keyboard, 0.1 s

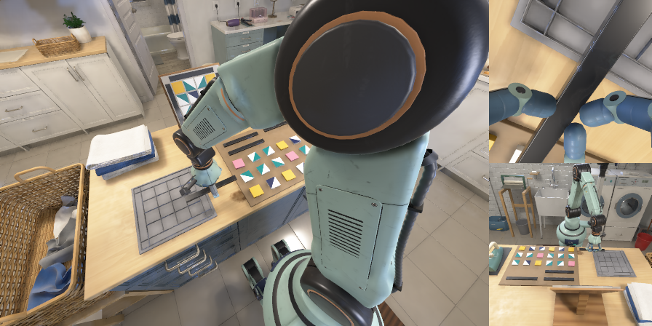R -121 530 293, 0 100 1, -47 -1 88, 18, tips 0 -21 133, 11 10 130, -11 10 130. Base. Camera 601, 0 79 61, 100 0 0

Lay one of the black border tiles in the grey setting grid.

> a19 s20 x15
